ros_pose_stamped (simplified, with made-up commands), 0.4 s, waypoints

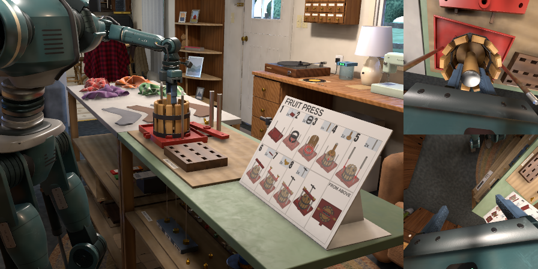R 382 -249 520, 0 0 -100, 0 100 0, 110. L 273 512 168, 0 0 -100, 64 -77 0, 36. Base. Camera 797 -1127 519, -23 93 -28, 97 24 1
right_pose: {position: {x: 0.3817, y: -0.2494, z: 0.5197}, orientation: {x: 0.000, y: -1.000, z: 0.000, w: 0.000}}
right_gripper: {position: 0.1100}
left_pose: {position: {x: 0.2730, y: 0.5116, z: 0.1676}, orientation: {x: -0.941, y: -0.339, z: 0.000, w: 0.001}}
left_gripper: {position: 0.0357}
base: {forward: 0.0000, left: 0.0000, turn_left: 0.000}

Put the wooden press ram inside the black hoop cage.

right_pose: {position: {x: 0.3815, y: -0.2496, z: 0.5199}, orientation: {x: 0.000, y: -1.000, z: 0.000, w: 0.000}}
left_pose: {position: {x: 0.2728, y: 0.5116, z: 0.1569}, orientation: {x: -0.941, y: -0.339, z: 0.000, w: 0.001}}
left_gripper: {position: 0.0004}
